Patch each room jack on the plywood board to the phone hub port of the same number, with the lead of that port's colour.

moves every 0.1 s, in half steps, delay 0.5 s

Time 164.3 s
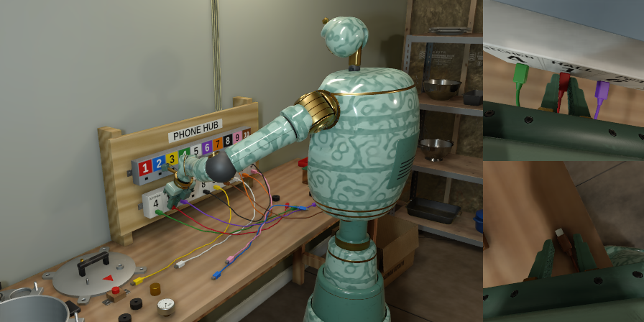C518 R609704722541586530560500420031e622604741 L428679639461586534564499577014e482612558

hold
hold
R503498500500500500469
hold
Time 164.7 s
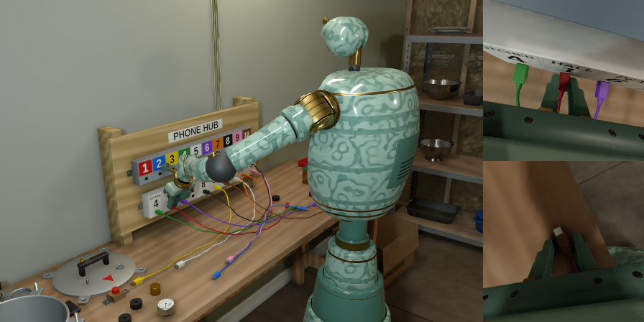C518 R609707722541586530560500420031e621606740 L428679639461586534564499577014e482612558

hold
hold
hold
hold
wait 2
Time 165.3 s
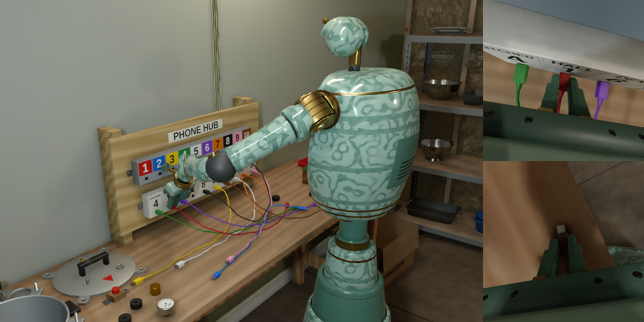C518 R609707722541586530560500420014e621606740 L428679639461586534564499577014e482612558

L501498498
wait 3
R500488500 L501498498500500500512
R500470500 L504496498
R499444502 L509488492
R495420503499496502500 L518478487
R484398513496490505500 L536462480500504500500
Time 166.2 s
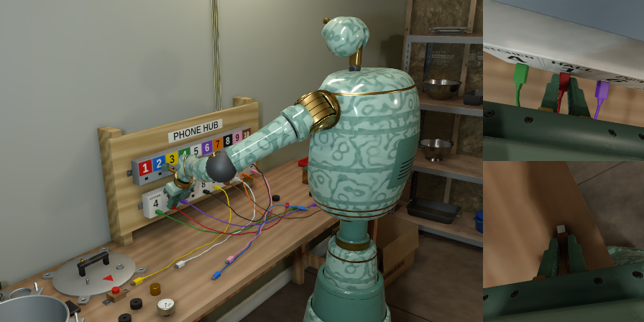C518 R610707722541586530560500420014e621606740 L428679639461586534564499577014e482612558

R473386522494482508500 L558454482500512500500
R461382530493476509500 L589468497498526499500
R450386537488470511500 L617490517500538497500
R445388540486468512500e565436495 L631500528500546497500
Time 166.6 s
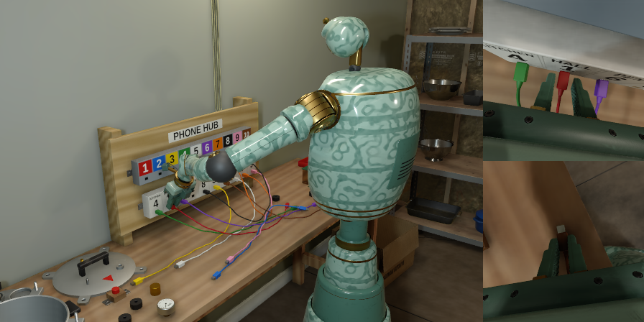C518 R609698722540587530560500420014e624598743 L430677638461586534564499577026e482611555

R445388543487466510500e566450491 L633500529500548500500
R446390552491464508500e552454490 L633494529500552500500
R447394560492464507500e534454489 L630482529498554499500e501498498
R447400570495464503500 L626466531498558499500e492498514
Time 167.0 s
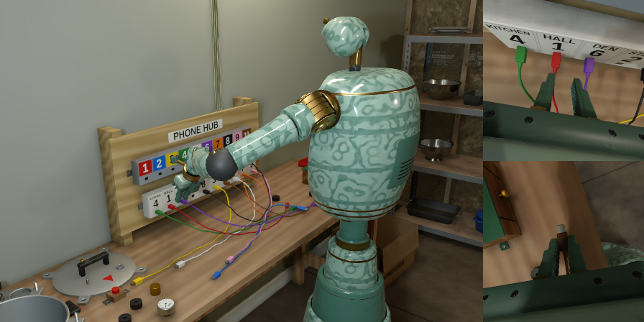C518 R603674727529591530571500430014e634580745 L445670636466586538574500567026e483607546

R446408580499462502500 L623454534498562499500
R451416591506462499500 L622452533498562499500
R453420598508462499500e488460496 L622460533500560497500
R455426602511462499500 L625484536500554497500
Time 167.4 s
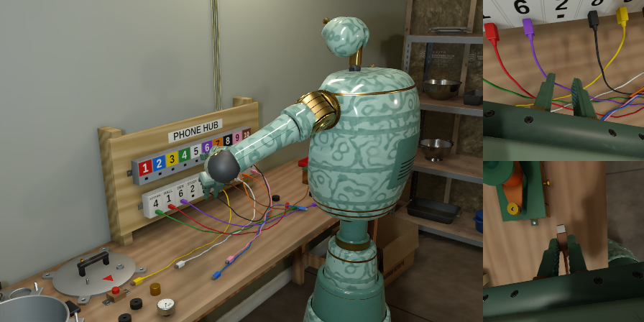C518 R591651736516595527587500450014e646569743 L472669642481586548593500537026e484607545

R456432603516462500500 L624508540500548500500
R462442595516466500500 L623526542500544500500
R468452582513472500500 L622536543500542500500
R476466555510480500500 L616542544500544500500
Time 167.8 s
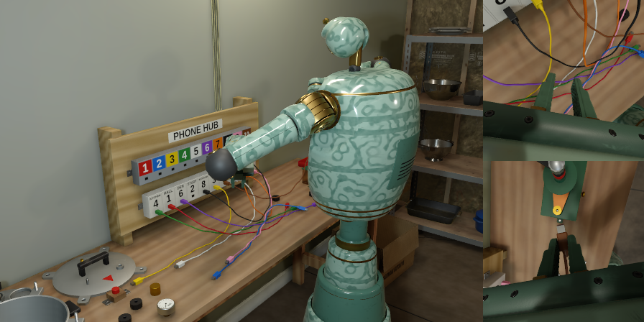C518 R580632754508595530597500476014e646562742 L498660649503586550600500494026e481608552

R487478533507488501500 L608546550500546500500
R493490515503494500500 L597548564500548500500
L587550574500546500500
L577558577500546500500
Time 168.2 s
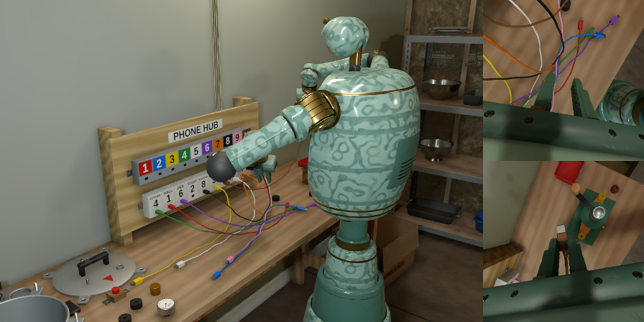C518 R572618774499592539600500501014e642557742 L524663658520586546592500460026e483618569

L568566569500544500500
L557566553500538500500
L547560535502532501500
L532544521503522500500
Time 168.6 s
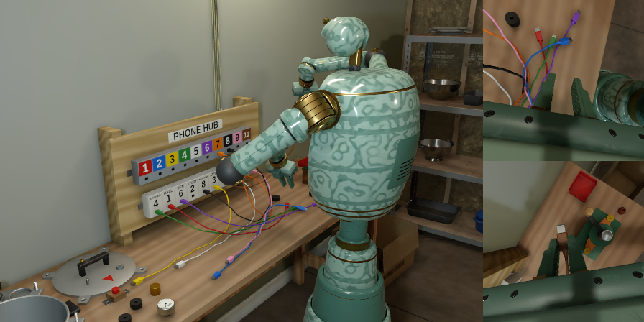C518 R569614781496591542600500509014e641556742 L547673670534587536573500431026e491626592

L518528509500512500500
L508514503500506500500
hold
hold
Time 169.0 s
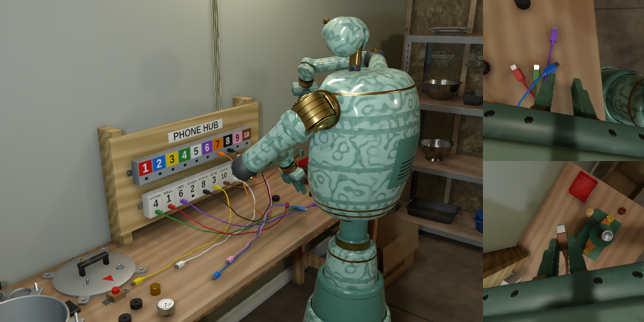C518 R569615781496591542600500509014e641556742 L561687684544587524549499413026e503630609

hold
L499502502498500503508
L496506505493500505500
L494512508485502509500
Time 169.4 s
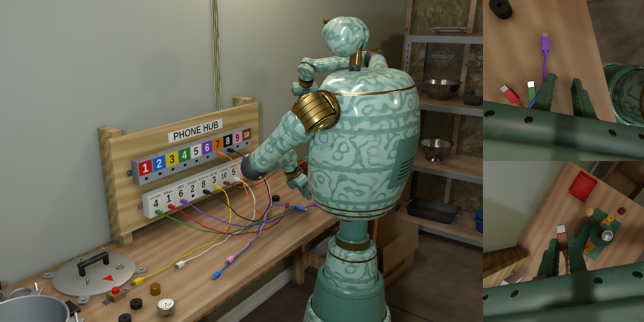C518 R569615781496591542600500509014e641556742 L565692686546587520540500408026e506631611

L490518510477504513500
L489520514473504517500
L489524514471504520500
L489522514471502520500
L490520513476502517500
